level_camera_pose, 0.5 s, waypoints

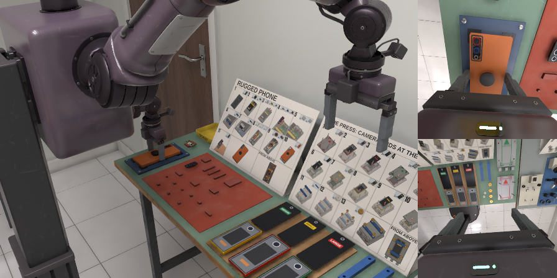R 254 386 722, 0 100 0, 57 0 -82, 110. L -249 810 1440, 0 100 1, 58 0 -82, 79. Base. Camera 838, -3 47 88, 100 6 0
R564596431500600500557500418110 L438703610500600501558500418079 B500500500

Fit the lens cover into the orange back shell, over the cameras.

R563596431500600500557500418110 L438703610500600500558500418094
